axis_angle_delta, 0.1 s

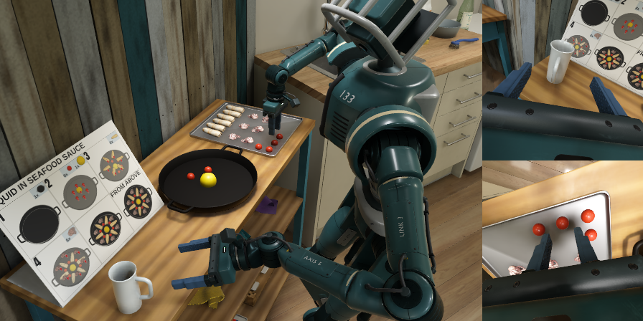R 267 -383 68, 0 0 -100, 46 89 0, 37. L 496 339 135, 97 1 -25, 2 -100 1, 94. Base. Camera 334 1002 871, 3 -83 -56, -100 -4 -1

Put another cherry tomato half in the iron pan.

right position: -0.1 0.0 -2.4; rotation: -0.37 0.91 -0.18 0.1
left position: 0.0 0.0 0.0
base: 0.0 0.0 0.0
